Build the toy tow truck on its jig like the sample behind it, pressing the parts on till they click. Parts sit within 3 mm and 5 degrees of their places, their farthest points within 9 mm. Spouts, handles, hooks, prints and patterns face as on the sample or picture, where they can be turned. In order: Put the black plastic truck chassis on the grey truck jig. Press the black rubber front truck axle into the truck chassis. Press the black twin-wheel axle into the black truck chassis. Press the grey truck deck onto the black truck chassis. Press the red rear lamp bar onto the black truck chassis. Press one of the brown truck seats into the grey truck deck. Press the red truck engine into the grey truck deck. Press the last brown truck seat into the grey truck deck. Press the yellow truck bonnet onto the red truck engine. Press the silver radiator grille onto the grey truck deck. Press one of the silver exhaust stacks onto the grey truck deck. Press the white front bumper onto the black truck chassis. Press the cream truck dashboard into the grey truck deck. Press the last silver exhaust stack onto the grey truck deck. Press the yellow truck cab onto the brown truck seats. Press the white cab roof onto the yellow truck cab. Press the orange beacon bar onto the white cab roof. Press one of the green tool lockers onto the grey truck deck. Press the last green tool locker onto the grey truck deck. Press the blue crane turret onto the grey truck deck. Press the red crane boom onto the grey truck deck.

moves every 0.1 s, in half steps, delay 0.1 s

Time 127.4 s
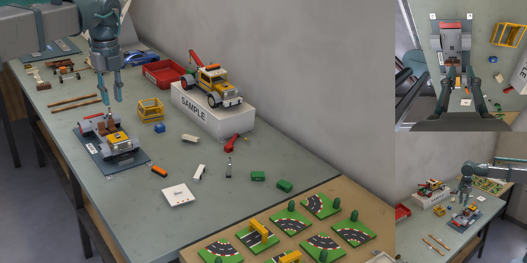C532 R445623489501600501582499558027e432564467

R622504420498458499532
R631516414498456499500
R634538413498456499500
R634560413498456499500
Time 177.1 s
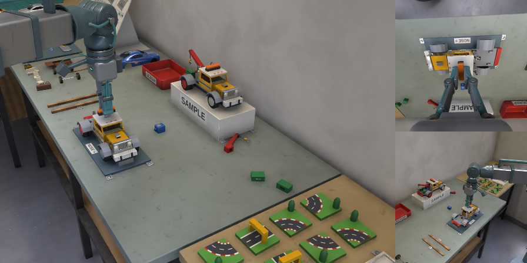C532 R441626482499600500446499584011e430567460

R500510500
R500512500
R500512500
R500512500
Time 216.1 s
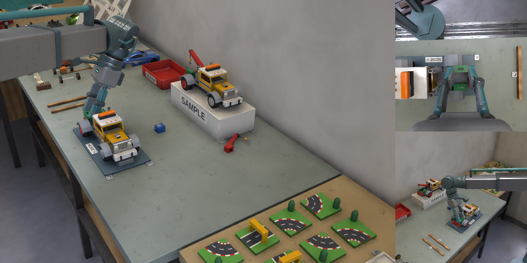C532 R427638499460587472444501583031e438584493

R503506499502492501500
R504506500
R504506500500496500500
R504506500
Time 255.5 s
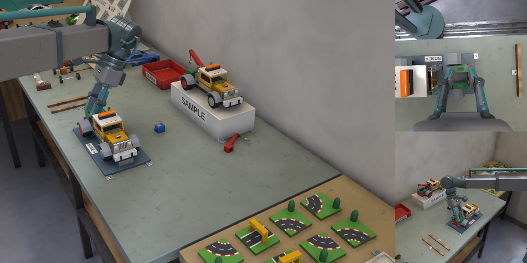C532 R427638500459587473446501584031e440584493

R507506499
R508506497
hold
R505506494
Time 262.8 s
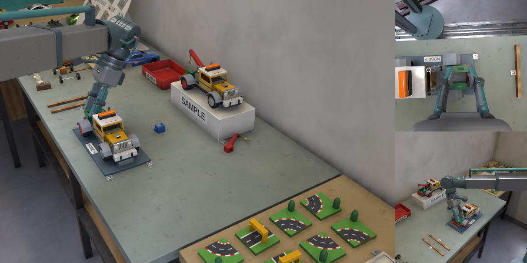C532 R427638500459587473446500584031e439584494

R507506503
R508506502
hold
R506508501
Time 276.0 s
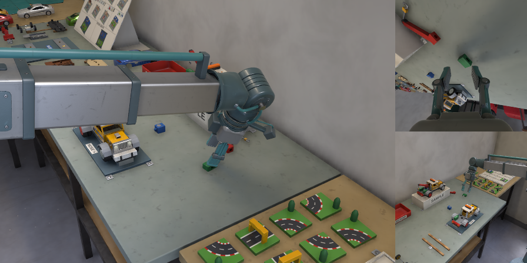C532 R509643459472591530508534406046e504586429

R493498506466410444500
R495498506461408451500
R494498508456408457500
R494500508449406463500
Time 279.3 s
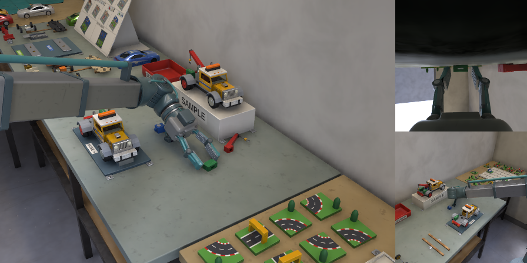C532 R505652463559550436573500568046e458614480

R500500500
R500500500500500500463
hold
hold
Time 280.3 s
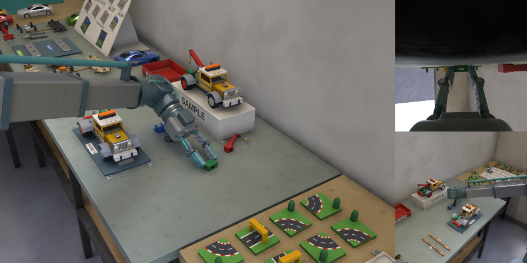C532 R505651463559550436573500568031e458614480

R465420514497494525500
R435400529496486547500
R407390542493480565500
R381390555494472583500
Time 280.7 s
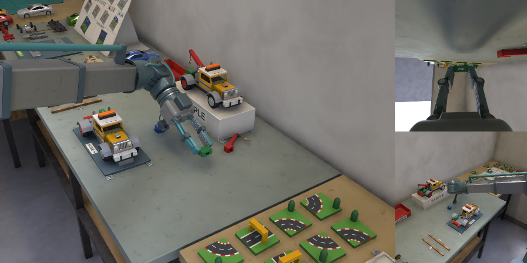C532 R500640465554556438571510570031e456601481

R367398561498464594500
R358418566502458598500
R356442567506454600500
R355468569511450598500
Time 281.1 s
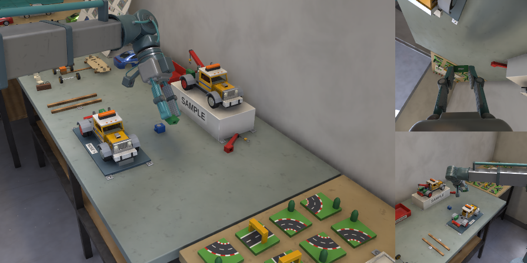C532 R479623475532577445543540581031e449576485

R358486568518448597500
R358496568524448595500
R358502568529446593500
R364508564534448587500
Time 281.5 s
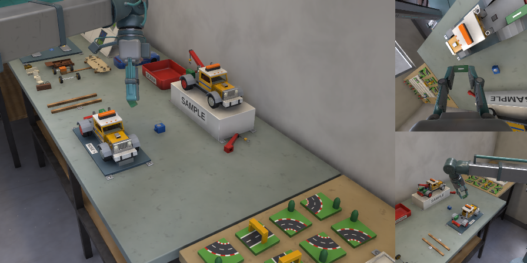C532 R455618486499590456493543590031e444566489

R373518559536452579500
R396540548532462564500
R423562537526472548500
R454580523518484528500
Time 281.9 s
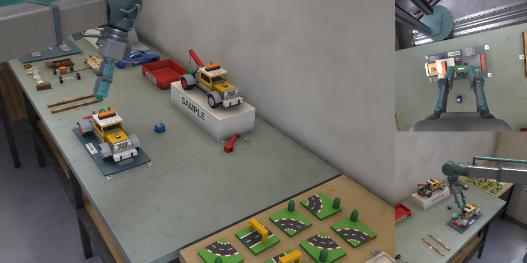C532 R434621496468590469453514587031e440568492

R479586512510492516500
R491572505
R499552502
R500528500
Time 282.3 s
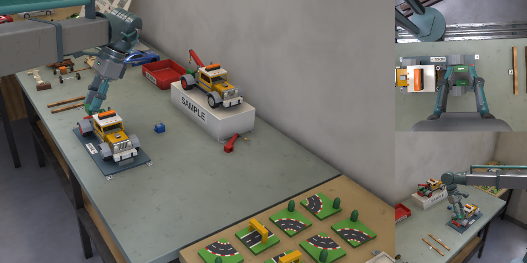C532 R428634499459587473445500584031e440581492

hold
hold
hold
hold
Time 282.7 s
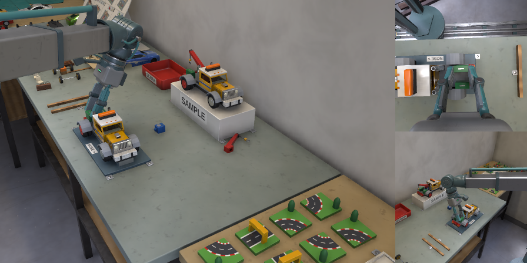C532 R428637499459587473445500584031e440584492

hold
R497500501
R496500500
R496502500
R498504499
R500508500
R502510501
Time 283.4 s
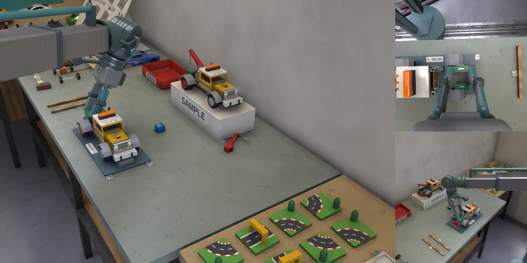C532 R427638499459587473445500584031e440584492

R502512501
hold
R500506500
hold
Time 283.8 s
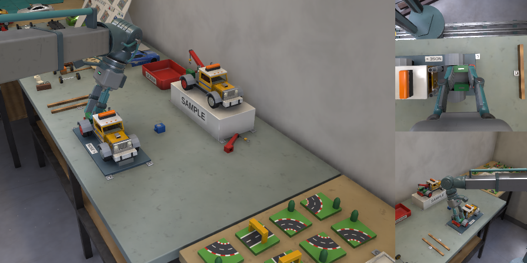C532 R428639499459587473445500584031e440585493

hold
R500510500
R500516500
R500522500
R500528500
hold
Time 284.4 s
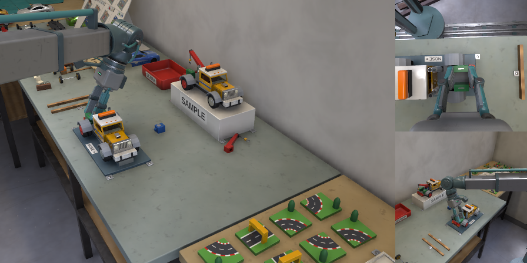C532 R428640499458587473445499584031e440586493

R500528500
hold
hold
R501518498
R501508498501500498510
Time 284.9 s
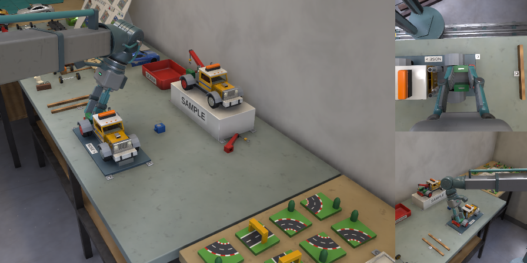C532 R428640499457586473445500584031e441586493

R501506498501500498506
hold
hold
R501498498
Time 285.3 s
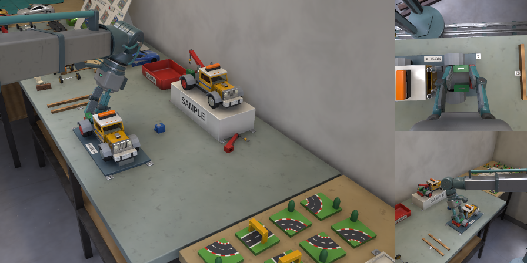C532 R428640499458586473446500584037e441587493

R500488500
R500474500
R502446501
R508424502501500498497
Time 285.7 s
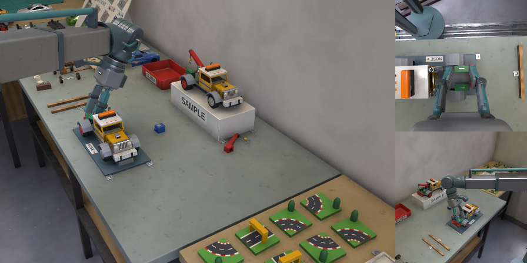C532 R428638499458587473445500584037e440585492

R528416502506500492500
R552426502509498485500
R588464506516498475500
R617508509522498468500
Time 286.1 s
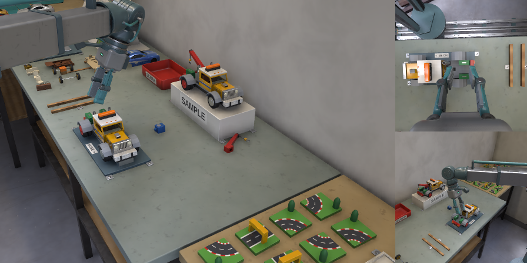C532 R433625499463590476445500584034e442573491

R641554511525500461500
R651582512529500458500
R645594511527500457500
R628594510525498461500
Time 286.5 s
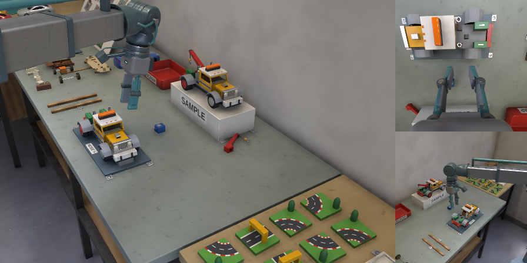C532 R456633501483598490445499583034e451573487

R599576507519498469500
R566554505512498479500
R537530502508500488500
hold
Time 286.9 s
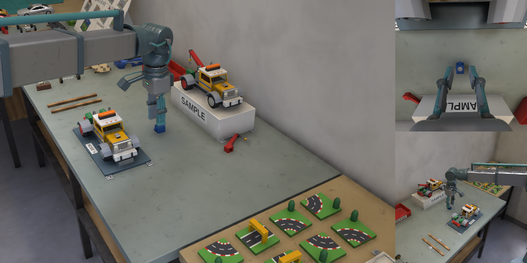C532 R472645502499600499444500583034e458583482

hold
hold
R501506503500502500500
R500512504
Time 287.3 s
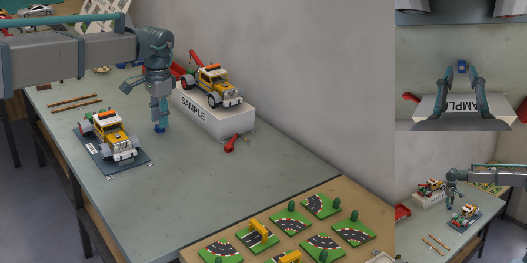C532 R473646502501600501444500583034e458585481

R500520504
R499526502500502500500
R500526500
R500522500500500500466
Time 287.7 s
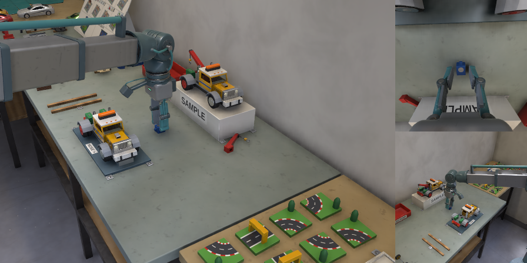C532 R473649503501600501445500584034e459587482

R500514500
R500508500500500500500
hold
hold
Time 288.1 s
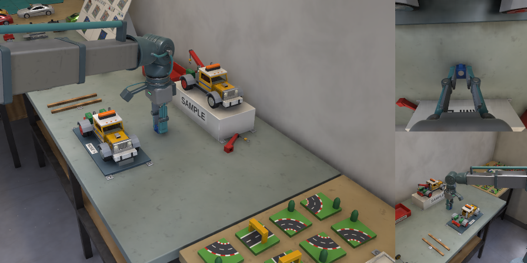C532 R473652503501600501445500584020e459590482

hold
hold
R500488500
R496474503500504500500
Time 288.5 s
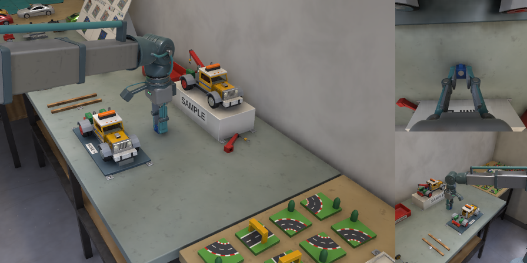C532 R473652503501600501446500584019e459590482

R486456516500516500500
R472450531500532500500
R449462556499556502500
R432478579499578502500
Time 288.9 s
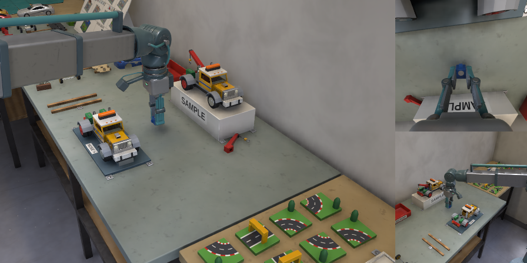C532 R470645506501600501455500589019e457585484

R421494589499588502500
R422504587500588500500
R438522570502572501500
R457538548502550501500
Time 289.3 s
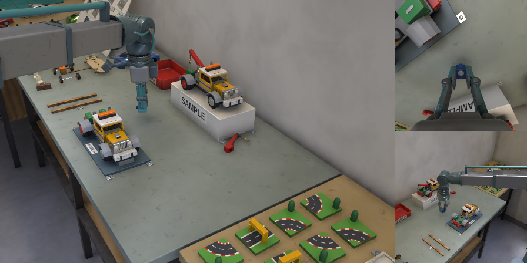C532 R458644520500600500502500600019e447582496

R476544526501528503500
R490540511
R496528503
R500518500
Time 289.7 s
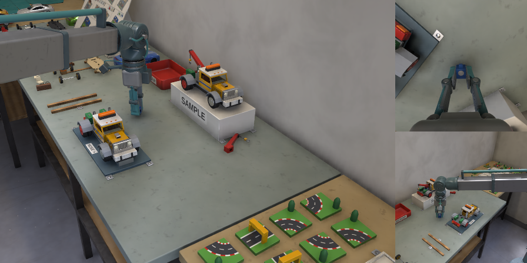C532 R454650524500600500519500598019e443588502

R500510500
R500506500
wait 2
R500506500500500500500
R503504499501500498510
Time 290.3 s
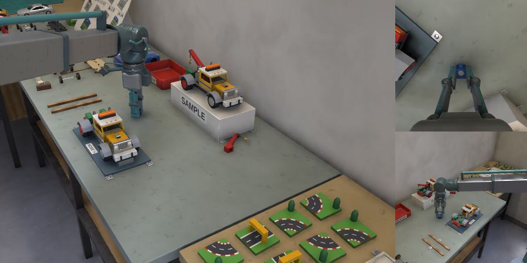C532 R454651524500600500519500598019e443590502

hold
hold
hold
R500496500
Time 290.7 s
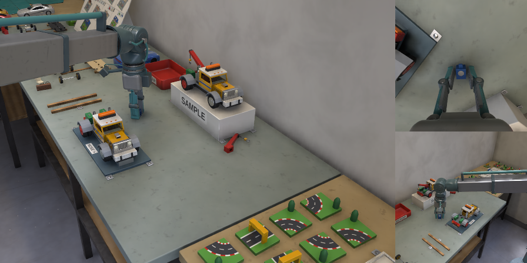C532 R454652524500600501519499598029e443590502

R500486500
R500474500
R497460501498500490500
R496456500496500476505
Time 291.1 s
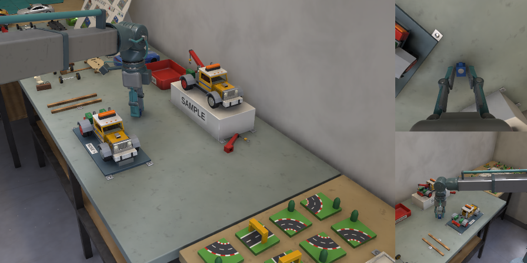C532 R454649524501600501519499598029e443589502

R493466501490500451500
R491482500485500429500
R490498502481500409500
R490504502480500398500
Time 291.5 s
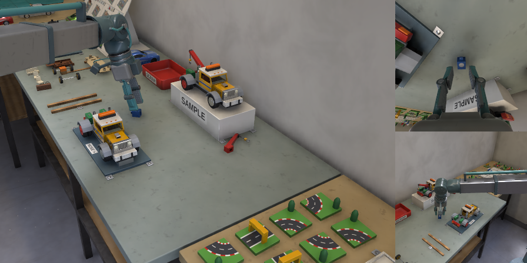C532 R453645524529596494519500598034e431585504

R491504505481500396500
R491504505483500404500
R493502506487500425500
R494502504491500449500
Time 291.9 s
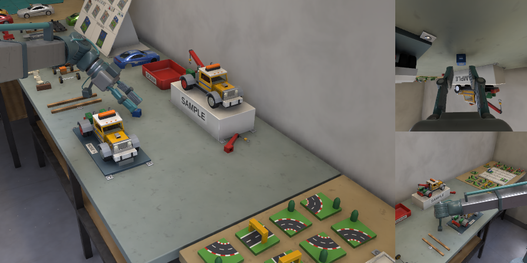C532 R451646525575564485519500598034e405600509

R497500501494500471500
hold
hold
hold
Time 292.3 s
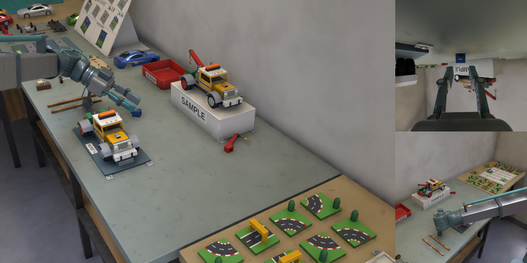C532 R451645525585549483519500598034e398609511

hold
R500506500499500502500
R500512500
R500522500499502502500
R500530500
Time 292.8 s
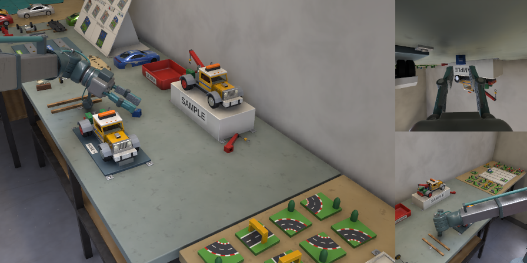C532 R451647525585550483519500598034e398610511

R502528501
R502522501502500501466
R500512500
R500508500
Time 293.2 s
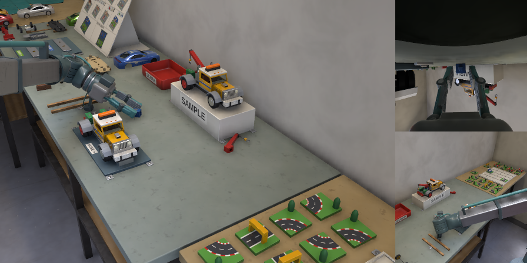C532 R451651525585550483520500598033e398614512

hold
hold
hold
hold
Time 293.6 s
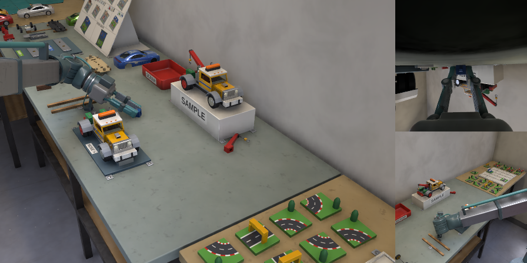C532 R451651525585550483520500598019e398615511

R500490500499500502500
R501476498500500504500
R506462492505500513500
R515456483511502527500
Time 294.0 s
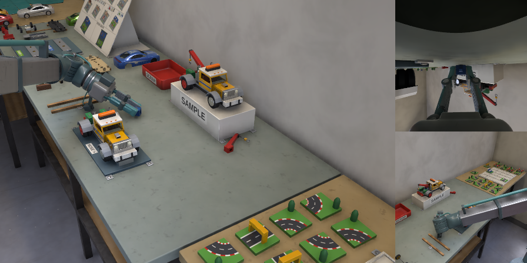C532 R451649525584551483520500598019e398613511

R528466469522504552500
R540478457529506574500
R550488446537508590500
R555492440539510600500
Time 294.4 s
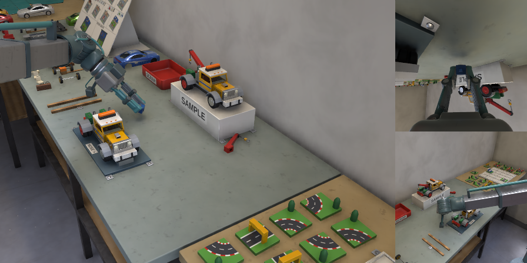C532 R456644519564576489523495597019e409598504

R558494439540512607500
R557494441537514608500
R556496442536514607500
R554500446531512603500
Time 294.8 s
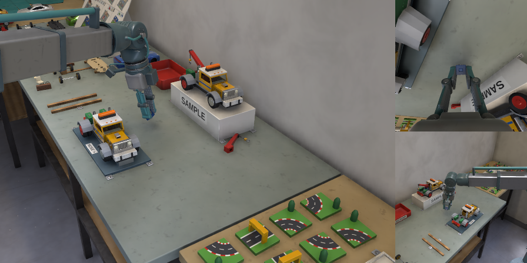C532 R466644509509599506535492593019e443583487

R548514454524510589500
R537530464518508570500
R524538478512504545500
R510538487506502525500
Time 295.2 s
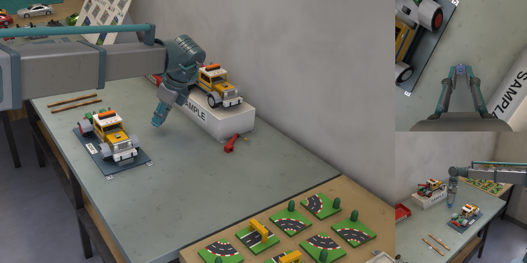C532 R473646501462590520543498590019e476588473

R504528495
R501518498
R500512500
hold
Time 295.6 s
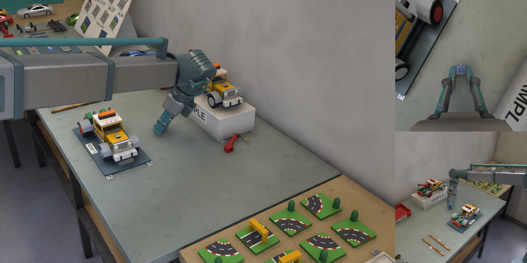C532 R474651500456587522544500590019e483595470

hold
hold
R502504501501500498510
hold
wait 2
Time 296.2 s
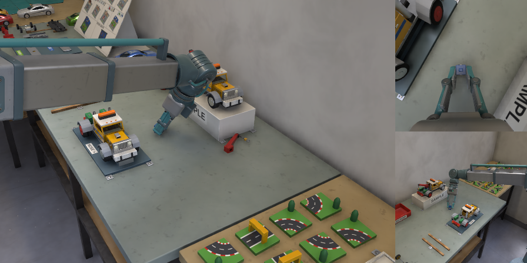C532 R474651500455587522544499590020e483596470

hold
hold
R500498500
R500488500
R500474500498500499500
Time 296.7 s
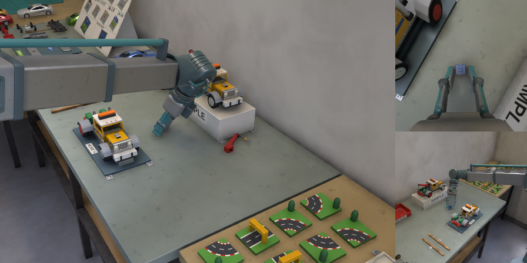C532 R474651500456587522544499590029e483596470

R500454500494506499500
R498442499487514500505
R497448501474530499500
R496462503461548497500
